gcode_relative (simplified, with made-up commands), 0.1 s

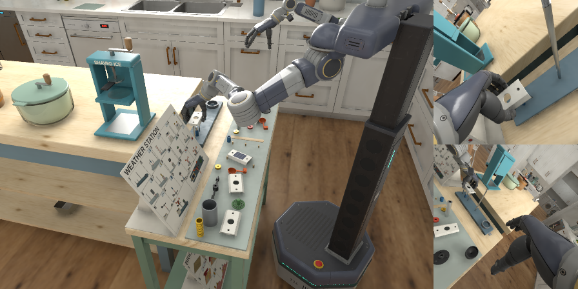R 584 -116 1118, 10 14 -99, 57 80 17, 96, tips 15 -12 123, 21 106 124, 4 106 125, -13 107 122, -28 104 102. L 573 351 922, -1 3 -100, -91 -42 -1, 53, tips 14 -11 124, 21 -80 125, 5 -79 125, -12 -75 121, -28 -76 110. Base. Camera -356 1167 1705, 56 -57 -61, -73 -69 -2

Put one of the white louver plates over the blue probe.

T2 G91 G1 X-0.1 Y-0.3 Z-2.5 A0.0 B0.3 C0.0 S38.0
